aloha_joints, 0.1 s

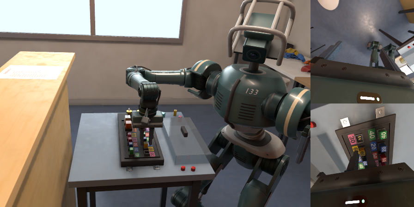R joints 88 41 -80 106 -89 99 8, 440 -156 64, 0 1 -100, 84 -54 0, 22. L joints -11 126 26 91 126 -99 16, 392 408 261, 0 0 -100, 0 -100 0, 110. Torso joints 253. Base. Camera 1020 497 620, -62 -66 -41, -75 66 6
[-0.201, 2.194, 0.461, 1.595, 2.194, -1.734, 0.287, 1.00, 1.540, 0.715, -1.393, 1.851, -1.547, 1.724, 0.136, 0.20, 0.253, 0.000, 0.000, 0.000]

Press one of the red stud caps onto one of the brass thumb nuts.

[-0.201, 2.193, 0.461, 1.595, 2.193, -1.733, 0.287, 1.00, 1.575, 0.670, -1.373, 1.854, -1.509, 1.759, 0.190, 0.20, 0.253, 0.000, 0.000, 0.000]
